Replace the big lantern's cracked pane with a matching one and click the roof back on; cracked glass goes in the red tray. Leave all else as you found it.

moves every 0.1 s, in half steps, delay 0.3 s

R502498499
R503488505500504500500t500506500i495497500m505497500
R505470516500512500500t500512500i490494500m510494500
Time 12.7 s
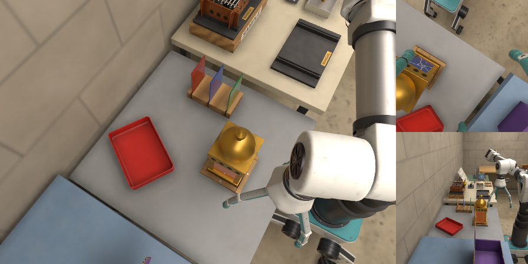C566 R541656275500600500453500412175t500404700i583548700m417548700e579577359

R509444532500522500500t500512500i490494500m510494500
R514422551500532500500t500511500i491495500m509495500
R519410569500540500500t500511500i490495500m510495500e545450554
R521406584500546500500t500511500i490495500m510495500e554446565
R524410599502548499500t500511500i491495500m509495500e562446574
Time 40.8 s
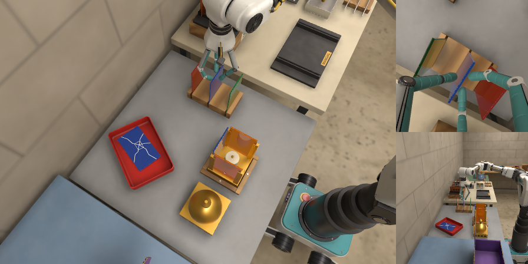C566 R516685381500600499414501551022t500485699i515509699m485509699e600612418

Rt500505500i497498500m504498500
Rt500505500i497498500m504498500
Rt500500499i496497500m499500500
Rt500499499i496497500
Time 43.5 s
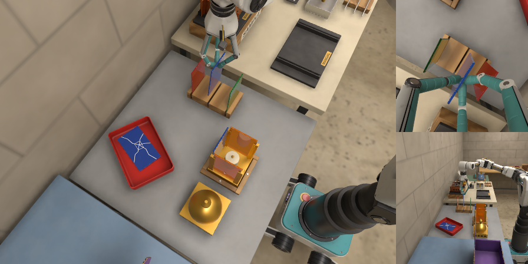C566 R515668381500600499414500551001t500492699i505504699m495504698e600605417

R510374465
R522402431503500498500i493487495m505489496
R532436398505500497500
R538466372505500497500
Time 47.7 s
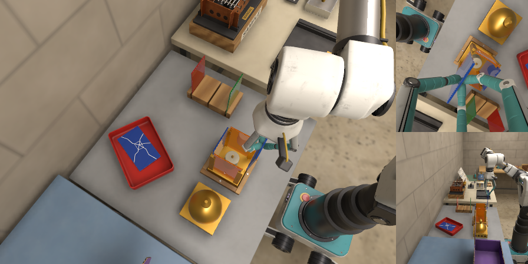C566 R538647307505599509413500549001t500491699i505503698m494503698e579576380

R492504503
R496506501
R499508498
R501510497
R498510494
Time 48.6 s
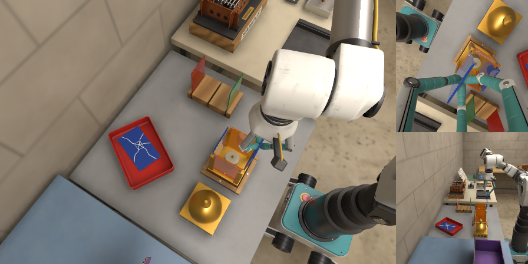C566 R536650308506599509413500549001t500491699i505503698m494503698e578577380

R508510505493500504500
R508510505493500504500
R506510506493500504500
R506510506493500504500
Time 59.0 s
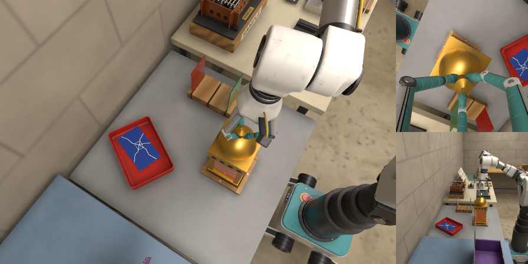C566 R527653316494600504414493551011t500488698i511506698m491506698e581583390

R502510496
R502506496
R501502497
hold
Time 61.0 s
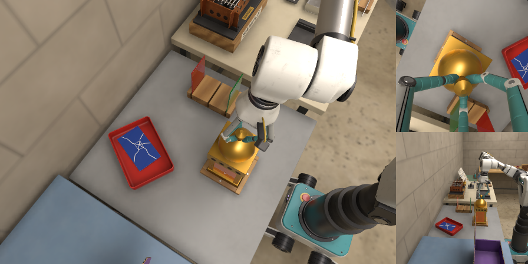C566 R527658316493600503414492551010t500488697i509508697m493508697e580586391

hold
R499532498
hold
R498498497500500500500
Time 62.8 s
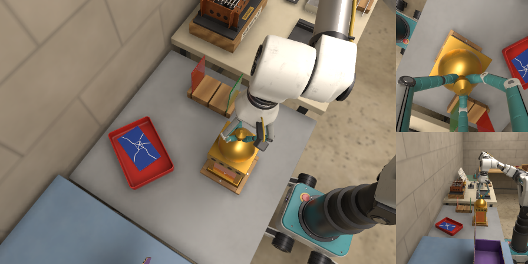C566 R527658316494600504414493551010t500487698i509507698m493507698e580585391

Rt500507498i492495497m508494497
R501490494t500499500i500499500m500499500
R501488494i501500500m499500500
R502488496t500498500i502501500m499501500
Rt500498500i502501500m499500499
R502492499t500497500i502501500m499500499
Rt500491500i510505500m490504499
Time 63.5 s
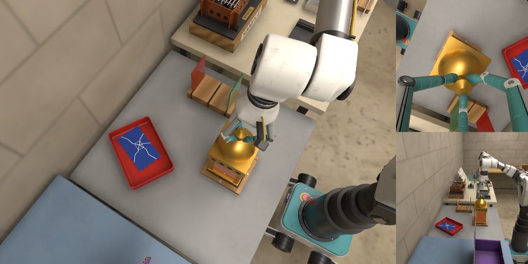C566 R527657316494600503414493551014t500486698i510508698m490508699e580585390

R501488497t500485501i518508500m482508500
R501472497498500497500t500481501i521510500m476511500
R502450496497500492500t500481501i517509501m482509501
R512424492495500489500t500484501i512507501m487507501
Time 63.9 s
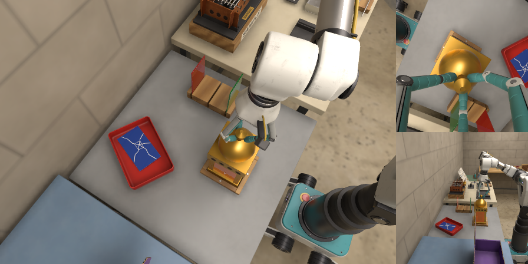C566 R527656316494600503414493551023t500481698i514510699m487510698e581585390

R523404485495500489500t500491501m494503501
R541394475
R555396467497500495500
R555414467e523454485
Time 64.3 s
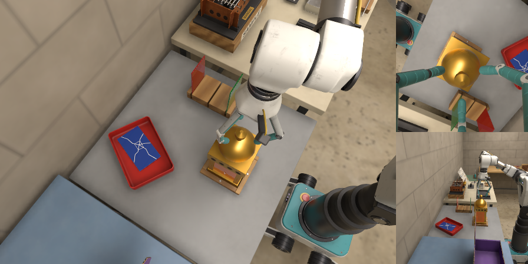C566 R527650316497600502414496551073t500457699i537522699m462522699e581583390

R544436472e521462489
R527460483
hold
hold
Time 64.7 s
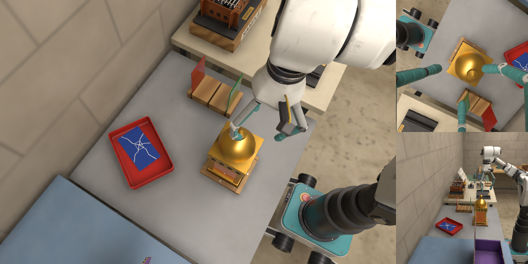C566 R534634312500600500414500551080t500454700i540523700m460523700e584576387

hold
hold
hold
hold
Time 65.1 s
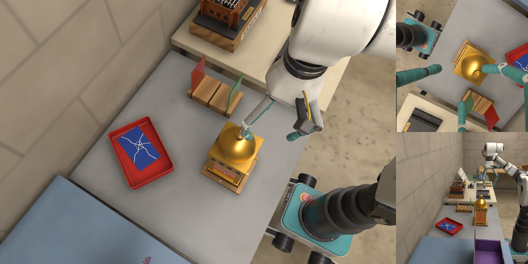C566 R538629310500600500414500551080t500454700i540523700m460523700e586572386

hold
hold
hold
hold
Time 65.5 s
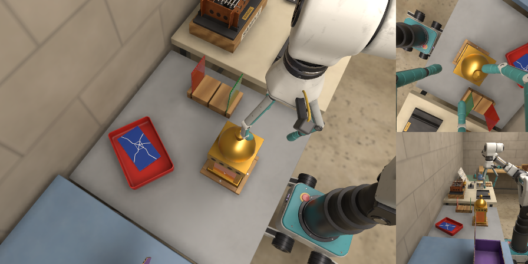C566 R538629310500600500414500551080t500454700i540523700m460523700e586572386

hold
hold
hold
hold
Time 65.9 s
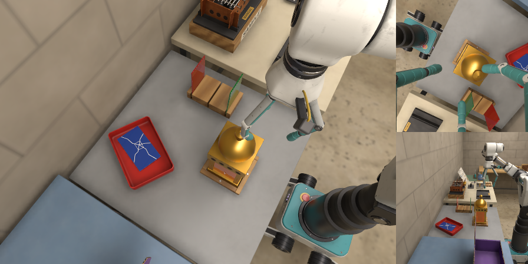C566 R538629310500600500414501551080t500454700i540523700m460523700e586572386

done
